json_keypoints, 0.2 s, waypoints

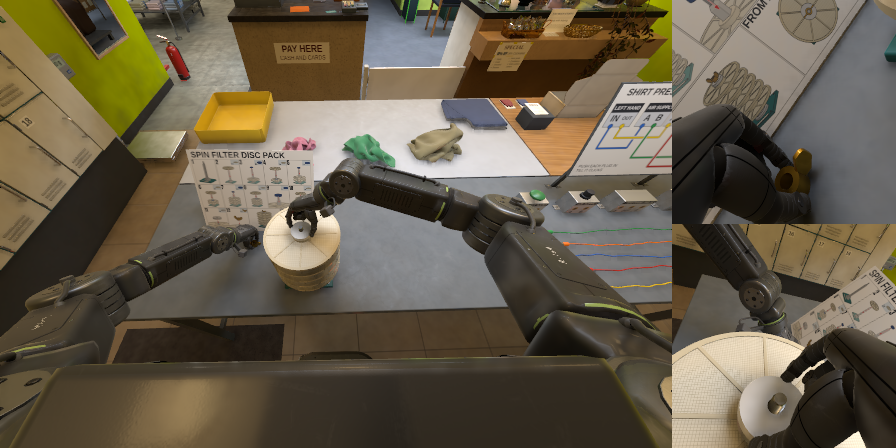R 447 88 243, -31 15 -94, 44 90 0, 34, tips 13 7 105, 13 69 106, 5 38 52, -8 35 47, -18 35 43. L 534 296 13, 0 0 -100, -93 38 0, 11, tips 13 -22 105, 13 -54 106, 5 -37 62, -8 -34 55, -18 -33 50. Base. Head -1 56. Camera 125 0 743, 56 -1 -83, -2 -100 0
{"right": {"points": [484.2, 69.6, 355.7, 435.3, 63.7, 242.9, 458.9, 112.5, 243.2], "thumb": [12.6, 6.8, 104.5], "index": [12.9, 69.0, 105.6], "middle": [5.2, 38.3, 52.4], "ring": [-8.2, 35.4, 46.9], "little": [-18.3, 35.0, 42.9]}, "left": {"points": [534.2, 296.6, 133.1, 520.2, 301.8, 13.1, 548.6, 290.2, 13.2], "thumb": [12.5, -21.8, 105.3], "index": [12.9, -53.5, 106.1], "middle": [5.3, -36.6, 62.3], "ring": [-8.2, -34.0, 55.1], "little": [-18.2, -32.8, 50.1]}, "base": [0.0, 0.0, 0.000], "head": [-0.015, 0.977]}

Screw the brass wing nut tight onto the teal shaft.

{"right": {"points": [484.7, 69.4, 356.0, 439.0, 71.0, 243.4, 455.7, 105.7, 243.6], "thumb": [12.8, 19.3, 103.8], "index": [13.8, 56.4, 104.5], "middle": [5.2, 38.4, 52.3], "ring": [-8.3, 35.5, 46.7], "little": [-17.7, 34.1, 42.9]}, "left": {"points": [534.2, 297.1, 132.3, 525.1, 299.9, 12.3, 543.6, 292.3, 12.4], "thumb": [14.4, -35.7, 100.4], "index": [15.4, -38.9, 100.6], "middle": [5.3, -36.5, 60.1], "ring": [-8.2, -34.0, 53.2], "little": [-17.9, -33.0, 49.0]}, "base": [0.1, 0.0, 0.000], "head": [-0.016, 0.976]}
